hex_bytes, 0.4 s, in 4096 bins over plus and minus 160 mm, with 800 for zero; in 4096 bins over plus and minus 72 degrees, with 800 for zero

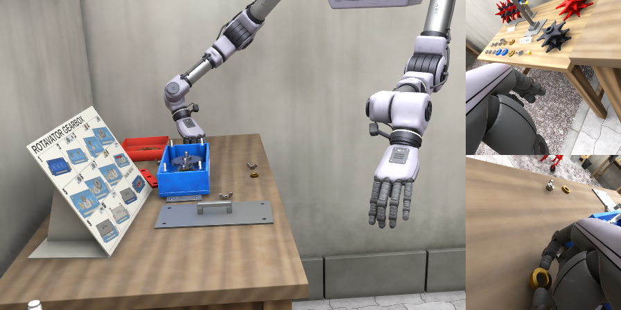R -154 539 1794, 0 100 1, 59 1 -81, 11, tips 15 27 108, 22 63 110, 5 43 68, -11 41 60, -27 38 55. L 300 452 1036, 0 100 0, 55 0 83, 96, tips 15 12 123, 26 -105 124, 5 -106 125, -16 -106 122, -40 -102 103. Base. Camera 1369, -2 29 96, 100 5 0

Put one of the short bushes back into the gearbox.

64B9E84907FB7FF838FFF7FF80E7FF7FF7F27F88008077F27FF8087F380080D7F7800800800800800800000800800800800800800800800800800800800800800800800800800
